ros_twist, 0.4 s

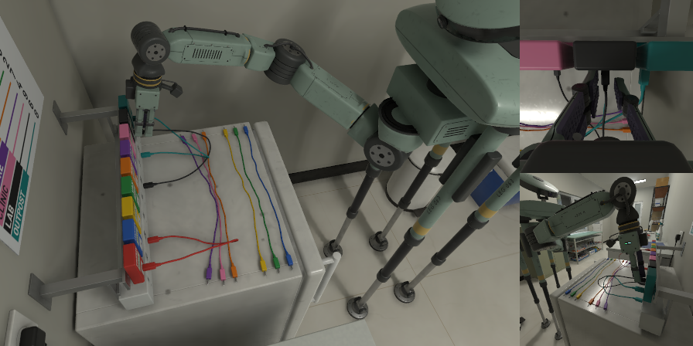R 851 -209 141, 26 0 -97, 0 -100 0, 22. Base. Camera 761 526 821, -20 -59 -78, -96 26 5

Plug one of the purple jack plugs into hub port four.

twist: {linear: {x: -0.027, y: 0.029, z: 0.056}, angular: {x: 0.00, y: 0.00, z: 0.09}}
gripper: {position: 0.022}
cmd_vel: {linear: {x: 0.000, y: 0.000}, angular: {z: 0.000}}
